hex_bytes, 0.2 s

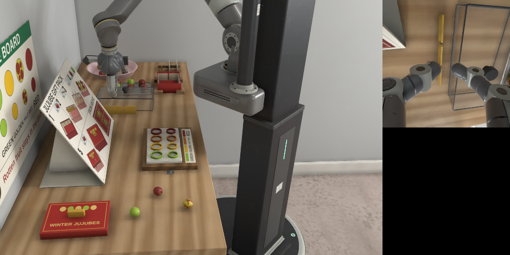R -292 630 1465, -1 98 21, -4 -21 98, 14, tips 0 -20 176, 30 124 157, 0 17 178, -30 124 157. Base. Camera 738, 1 47 88, 100 -2 0

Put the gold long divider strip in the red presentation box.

75D7FA86D6C5802803E8F800800800800800800800800800800800800800800800
